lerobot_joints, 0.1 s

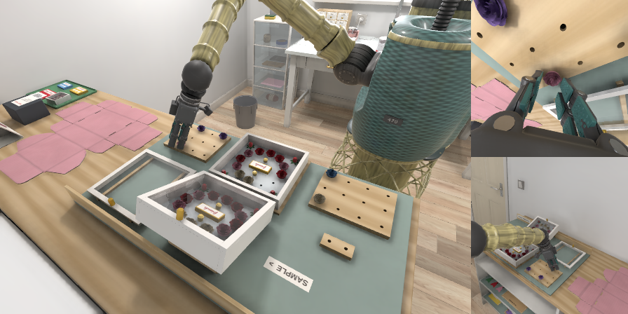R joints 150 45 14 104 -82 -53 78, 772 -514 54, 32 -27 -91, 65 76 0, 36. Torso joints 458. Base. Camera 1130 94 528, -56 -53 -64, -67 74 -4
{"j1.pos": 150.4, "j2.pos": 45.2, "j3.pos": 13.6, "j4.pos": 103.7, "j5.pos": -82.0, "j6.pos": -53.2, "j7.pos": 77.7, "grip.pos": 32, "t1.pos": 458.5, "forward.pos": 0.0, "left.pos": 0.0, "turn_left.pos": 0.0}

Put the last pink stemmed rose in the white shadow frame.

{"j1.pos": 150.4, "j2.pos": 45.3, "j3.pos": 13.6, "j4.pos": 103.6, "j5.pos": -81.9, "j6.pos": -53.2, "j7.pos": 77.5, "grip.pos": 18, "t1.pos": 458.4, "forward.pos": 0.0, "left.pos": 0.0, "turn_left.pos": 0.0}
